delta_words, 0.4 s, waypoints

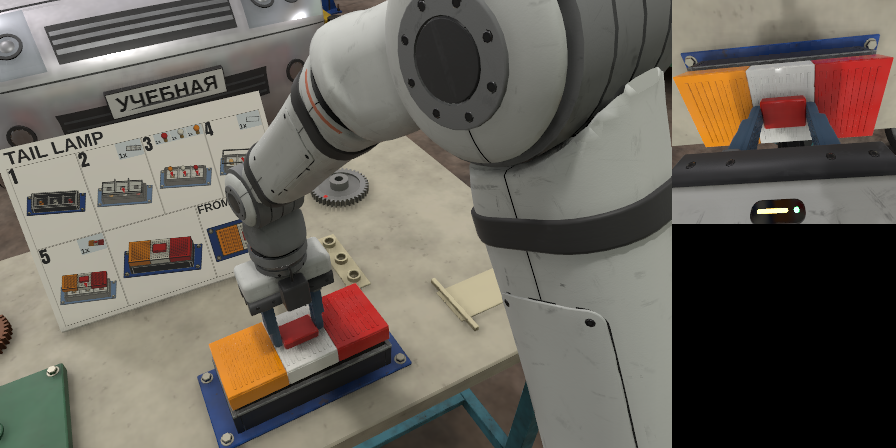R -85 540 438, 5 100 -5, 90 -2 44, 49. Camera 639, -4 64 77, 100 6 0

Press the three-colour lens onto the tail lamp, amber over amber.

R right 3 down 4 near 2 tipaway 2 tipleft 2 close 8
